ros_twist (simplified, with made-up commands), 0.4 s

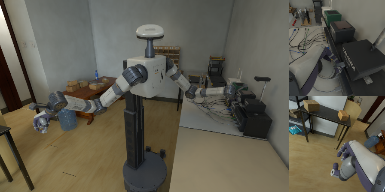R -191 -692 242, 5 -33 -94, -99 -13 0, 11, tips 17 28 106, 17 66 108, 7 43 74, -10 40 66, -21 39 59. L 656 416 198, 58 20 -79, 31 -95 -1, 3, tips 16 -34 124, 16 -59 125, 6 -45 63, -10 -43 56, -22 -41 51. Base. Camera 637 -883 719, -54 75 -39, 81 58 -1

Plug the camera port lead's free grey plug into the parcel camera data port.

right_twist: {linear: {x: 0.000, y: 0.000, z: 0.000}, angular: {x: 0.00, y: 0.00, z: 0.00}}
right_gripper: {position: 0.012}
right_thumb: {thumb_x: 0.000, thumb_y: 0.000, thumb_z: 0.000}
right_index: {index_x: 0.000, index_y: 0.000, index_z: 0.000}
right_middle: {middle_x: 0.000, middle_y: 0.000, middle_z: 0.000}
right_ring: {ring_x: 0.000, ring_y: 0.000, ring_z: 0.000}
right_little: {little_x: 0.000, little_y: 0.000, little_z: 0.000}
left_twist: {linear: {x: 0.010, y: 0.001, z: 0.001}, angular: {x: 0.00, y: 0.00, z: 0.11}}
left_gripper: {position: 0.000}
left_thumb: {thumb_x: 0.003, thumb_y: -0.023, thumb_z: -0.019}
left_index: {index_x: 0.005, index_y: 0.021, index_z: -0.019}
left_middle: {middle_x: 0.000, middle_y: 0.000, middle_z: 0.000}
left_ring: {ring_x: 0.000, ring_y: 0.000, ring_z: 0.000}
left_little: {little_x: 0.000, little_y: 0.000, little_z: 0.000}
cmd_vel: {linear: {x: 0.000, y: 0.000}, angular: {z: 0.000}}
